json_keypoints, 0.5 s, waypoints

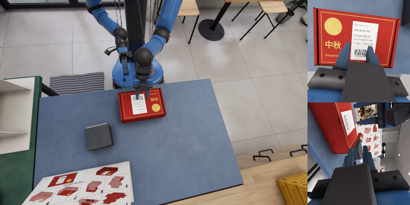R 462 -135 144, 98 0 -18, 18 0 98, 21. L 609 -69 136, 45 -6 -89, -9 -100 3, 40. Base. Camera 871 -135 843, -29 16 -94, 18 98 11
{"right": {"points": [343.9, -135.1, 165.4, 458.4, -135.2, 123.8, 465.6, -135.1, 164.4]}, "left": {"points": [555.1, -60.9, 243.4, 606.1, -98.5, 137.1, 611.4, -38.6, 135.5]}, "base": [0.0, 0.0, 0.000]}

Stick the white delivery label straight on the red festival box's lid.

{"right": {"points": [335.9, -135.0, 169.9, 448.8, -135.2, 119.5, 459.3, -135.0, 178.2]}, "left": {"points": [530.7, 18.7, 254.9, 615.1, -29.3, 178.2, 627.1, 29.7, 178.1]}, "base": [0.0, 0.1, 0.000]}
